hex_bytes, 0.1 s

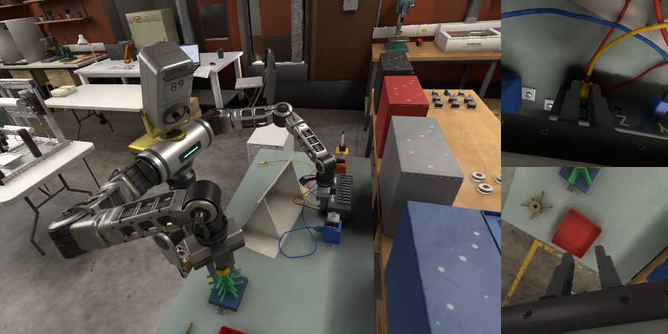R -116 521 353, 1 100 0, 88 -1 47, 30. L 222 796 818, 0 100 0, 32 0 95, 12. Base. Camera 1719, -6 57 82, 99 10 0

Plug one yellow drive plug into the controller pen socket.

800800800800800800BAD8138028007FF80A80AFFB800800800
